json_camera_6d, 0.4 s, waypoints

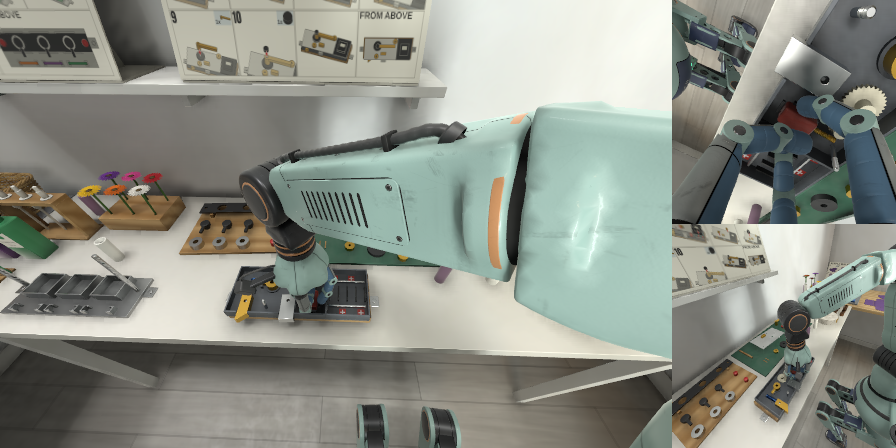R -48 152 433, 8 78 63, 2 -63 78, 24, tips 0 17 123, 19 11 148, -18 10 148. Base. Head 3 45. Camera 468, 0 -70 -71
{"arm": {"position": [-0.048, 0.152, 0.433], "rotation": [-0.997, 0.046, 0.062, 0.019, -0.630, 0.777], "gripper": 0.024, "thumb": [0.000, 0.017, 0.123], "index": [0.019, 0.011, 0.148], "middle": [-0.018, 0.010, 0.148]}, "base": [0.000, 0.000, 0.000], "head": [0.046, 0.791]}

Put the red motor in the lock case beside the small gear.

{"arm": {"position": [-0.048, 0.145, 0.425], "rotation": [-0.997, 0.045, 0.062, 0.021, -0.627, 0.778], "gripper": 0.032, "thumb": [0.000, 0.016, 0.123], "index": [0.020, 0.012, 0.149], "middle": [-0.030, 0.014, 0.150]}, "base": [0.000, 0.000, 0.000], "head": [0.046, 0.791]}
